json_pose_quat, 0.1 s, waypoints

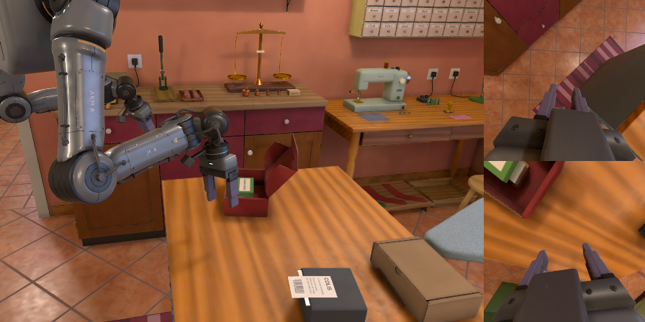R 289 -358 116, 2 -15 -99, 10 -98 15, 70. L 437 255 102, 42 4 -90, 11 -99 0, 32. Base. Camera -281 -1014 624, 63 65 -42, 72 -69 2
{"right": {"position": [0.289, -0.358, 0.116], "rotation": [0.077, 0.996, 0.051, 0.006], "gripper": 0.070}, "left": {"position": [0.437, 0.255, 0.102], "rotation": [0.011, -0.974, -0.052, -0.218], "gripper": 0.032}, "base": [0.000, 0.000, 0.000]}

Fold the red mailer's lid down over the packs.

{"right": {"rotation": [0.077, 0.996, 0.051, 0.005]}, "left": {"position": [0.437, 0.255, 0.103], "rotation": [0.010, -0.974, -0.052, -0.218]}, "base": [0.010, 0.018, -0.129]}
